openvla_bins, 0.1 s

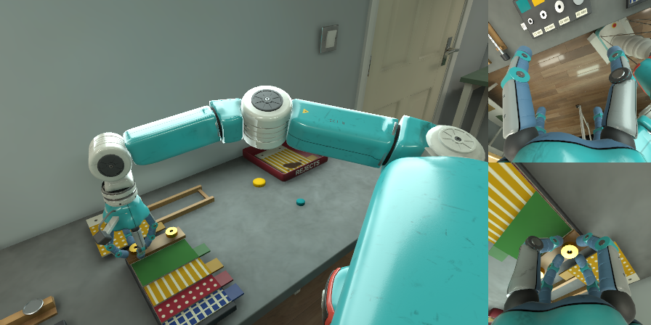R -225 175 649, 3 87 50, -64 -36 68, 31, tips 0 -22 123, 23 0 123, 0 22 123, -22 0 123. L -297 138 184, 4 87 50, 48 -45 75, 126, tips 0 73 123, 73 0 123, 0 -73 123, -73 0 123. Base. Camera 519, -4 -87 -50

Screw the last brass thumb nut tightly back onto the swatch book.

128 128 128 126 92 107 64 128 128 128 128 128 128 128 128 128 128 128 128 128 128 128 128 128 128 255 128 128 128 128 128 128 128 128 128 128 128 128 128 128 128
